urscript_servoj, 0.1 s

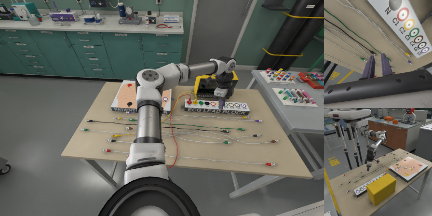R joints 3 97 96 77 68 79 64, 651 -437 959, -21 -16 -96, 63 -78 -1, 17. Torso joints 678. Base. Camera 247 -18 1468, 66 -15 -74, -22 -98 0
servoj([0.0547, 1.6879, 1.6773, 1.3374, 1.1890, 1.3772, 1.1092])
rq_move(215)
set_torso([0.678])
set_base([0.000, 0.000, 0.0000])

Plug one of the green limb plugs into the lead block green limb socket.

servoj([-0.0342, 1.5508, 1.6272, 1.4249, 1.1367, 1.1788, 0.9669])
